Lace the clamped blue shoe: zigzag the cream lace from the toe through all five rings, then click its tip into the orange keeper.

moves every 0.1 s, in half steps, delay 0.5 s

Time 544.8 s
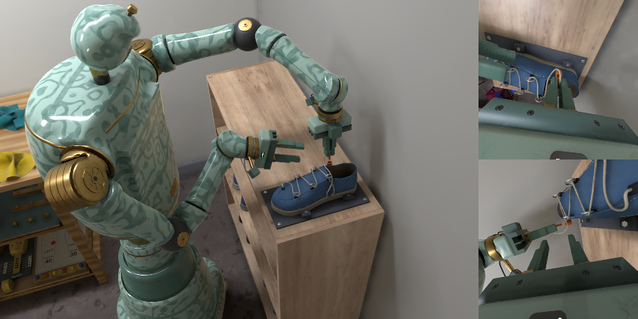C544 R528720476597524503476597493039e436729418 L546723476503599490596500528004e493650530

L500510500501502498500
L498510499
L498510501
L498510499
L500510500
L500510500
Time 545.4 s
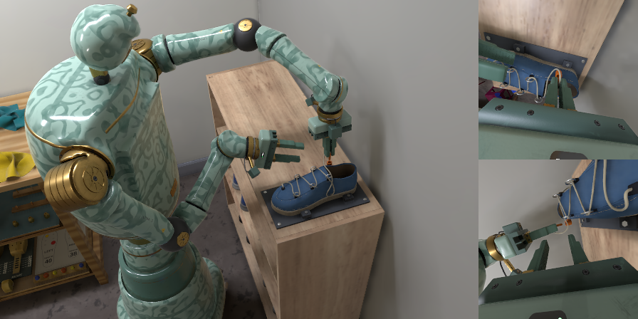C544 R528720476597524503476597493039e436729418 L547724476503599490596500528004e493651529

L498512499
L498512499
L498514499
L498516499
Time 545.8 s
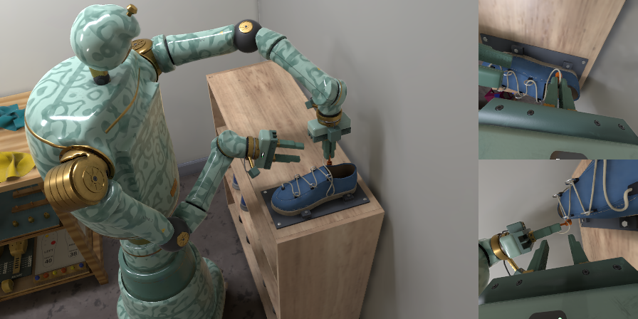C544 R528720476597524503476597493039e436729418 L546726476503599490596500527004e494652530

L498518499
R500500500 L498518499
L498520499
L498524499501500502500
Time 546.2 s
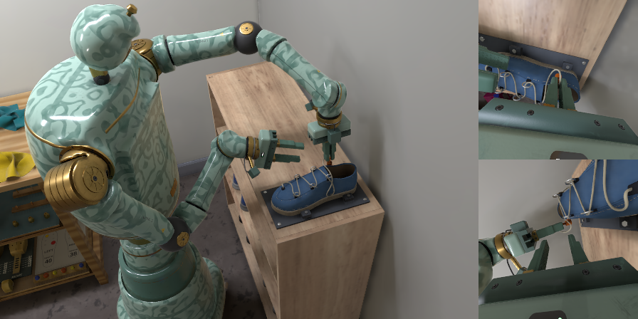C544 R527720476597524503476597493039e436729418 L547728476504599490596499527004e494653529

L498530499
L498534499
L498536501
L498534501
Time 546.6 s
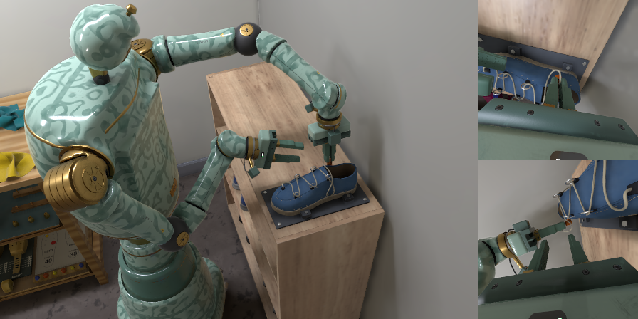C544 R527719476597524503477597493039e436729418 L547729476504599490596499528004e494654529

L498538501
L502502501500500500500
L500502500501500502500
hold
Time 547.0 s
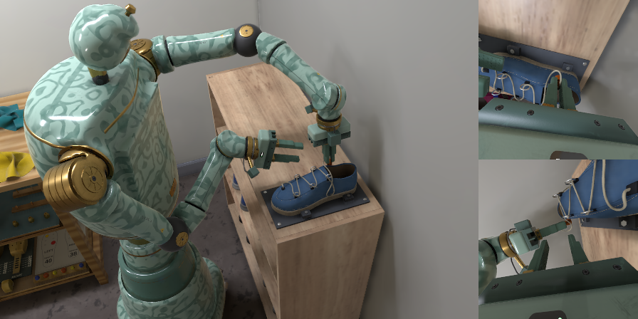C544 R527720476597524503477597493039e436729417 L547731476504599489596499528005e494655529

hold
hold
hold
L498500501
